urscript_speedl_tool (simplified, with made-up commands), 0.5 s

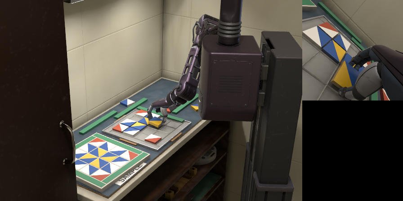R 30 887 1679, -13 99 9, -83 -16 54, 43, tips 13 11 105, 20 66 106, 5 67 105, -9 36 47, -18 35 42. Base. Camera 933, 0 43 90, 100 -1 0

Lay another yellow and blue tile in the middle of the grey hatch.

speedl(in_tool([-0.004, -0.002, 0.024, -0.01, 0.01, 0.00]), a=5)
rq_move(167)
set_thumb([0.000, 0.000, 0.000])
set_index([0.000, 0.000, 0.000])
set_middle([0.000, 0.000, 0.000])
set_ring([0.000, 0.000, 0.000])
set_little([0.000, 0.000, 0.000])
set_base([0.000, 0.000, 0.000])
